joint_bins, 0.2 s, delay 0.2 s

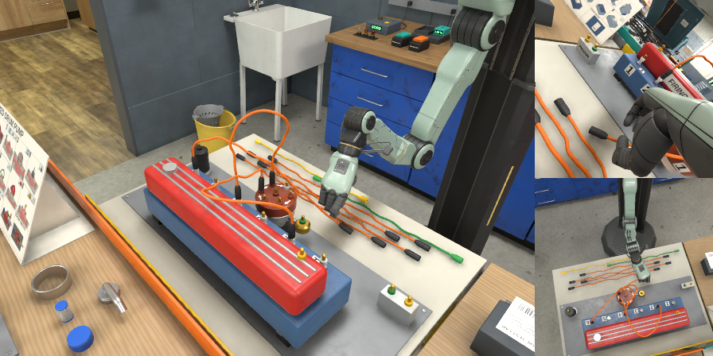R joints -18 17 114 15 -97 -24, 577 225 873, 5 -5 -100, 68 73 0, 10, tips 22 36 129, 23 77 131, 8 52 89, -14 48 80. Torso joints 569. Base. Camera 982 1008 1618, -20 -78 -59, -97 25 -1

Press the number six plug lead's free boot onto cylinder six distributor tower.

124 121 126 124 137 130 23 128 128 128 128 128 128 128 128 128 128 128 128 128 128 128 128
